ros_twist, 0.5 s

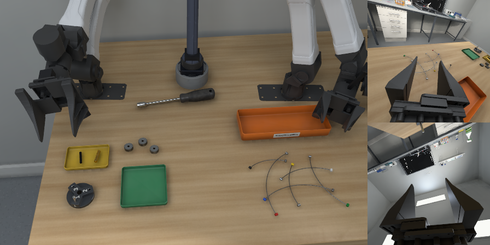R 345 -298 145, 99 9 -10, -7 98 16, 75. L 282 339 119, 87 -45 -19, -45 -89 7, 52. Camera 854 -5 777, -65 -2 -76, -2 100 -1

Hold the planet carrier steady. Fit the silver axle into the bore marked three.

right_twist: {linear: {x: 0.054, y: -0.030, z: -0.002}, angular: {x: 0.90, y: 1.04, z: -0.18}}
right_gripper: {position: 0.024}
left_twist: {linear: {x: 0.007, y: -0.127, z: -0.005}, angular: {x: 0.73, y: -0.13, z: -0.70}}
left_gripper: {position: 0.038}
